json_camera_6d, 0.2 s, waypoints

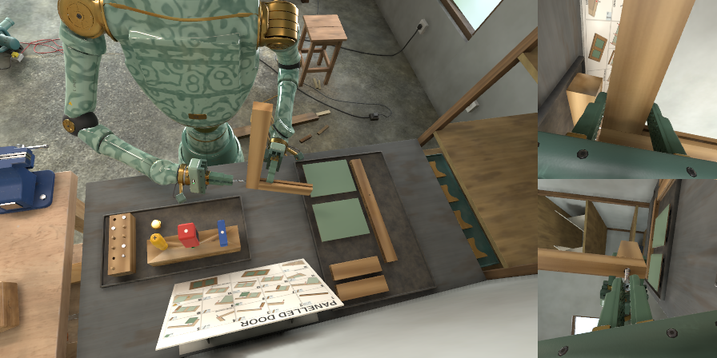R -126 4 891, 99 12 6, -13 70 71, 8. L 2 12 906, -21 88 -42, 10 -41 -91, 49. Base. Camera 961, 11 -42 -90
{"right": {"position": [-0.126, 0.004, 0.891], "rotation": [-0.046, 0.708, -0.704, -0.126, 0.695, 0.708], "gripper": 0.008}, "left": {"position": [0.002, 0.012, 0.906], "rotation": [0.973, 0.232, 0.005, 0.102, -0.409, -0.907], "gripper": 0.049}, "base": [0.000, 0.000, 0.000]}

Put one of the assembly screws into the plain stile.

{"right": {"position": [-0.110, 0.005, 0.892], "rotation": [-0.049, 0.707, -0.706, -0.130, 0.696, 0.706], "gripper": 0.000}, "left": {"position": [0.002, 0.012, 0.906], "rotation": [0.973, 0.233, 0.007, 0.105, -0.411, -0.905], "gripper": 0.040}, "base": [0.000, 0.000, 0.000]}
